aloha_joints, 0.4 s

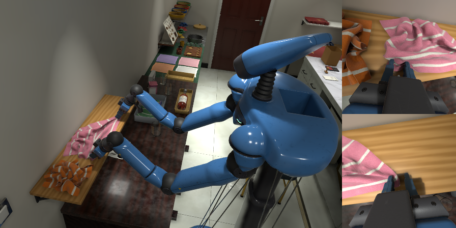R joints 7 45 83 2 -97 -9, 743 -293 310, 51 -3 -86, 2 -100 5, 31. L joints -10 41 86 9 -87 1, 747 60 312, 60 -27 -75, -25 -96 14, 29. Torso joints 789. Base. Camera 276 949 1247, 10 -81 -57, -98 -17 7
[-0.180, 0.724, 1.501, 0.154, -1.522, 0.023, 0.31, 0.128, 0.785, 1.454, 0.034, -1.701, -0.152, 0.33, 0.789, 0.000, 0.000, 0.000]

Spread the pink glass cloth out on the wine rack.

[-0.248, 0.732, 1.493, -0.045, -1.553, 0.131, 0.31, 0.130, 0.773, 1.465, 0.029, -1.707, -0.157, 0.33, 0.789, 0.000, 0.000, 0.000]
